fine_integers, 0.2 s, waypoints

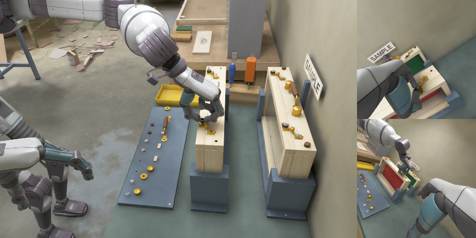R 620 -516 347, 25 15 -96, 84 46 29, 119, tips 21 -14 152, 30 130 154, 6 130 155. L 891 -173 255, 0 0 -100, -100 0 0, 2, tips 24 -42 133, 27 -73 136, 9 -56 78. Base. Camera 952 -829 783, -16 77 -62, 99 15 -6
61999,-51571,34673,15084,25623,3923,11900,2131,-1358,15191,2994,12959,15360,575,13027,15451,89146,-17254,25516,-22224,22171,-1,184,2437,-4221,13303,2729,-7264,13562,874,-5625,7848,0,0,0

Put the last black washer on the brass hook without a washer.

61998,-51570,34668,15084,25623,3922,11900,2124,-1353,15192,2996,12954,15362,572,13022,15453,89146,-17254,25315,-22226,22172,-2,0,2515,-4662,13070,2798,-6813,13353,876,-5627,7838,8,10,-1
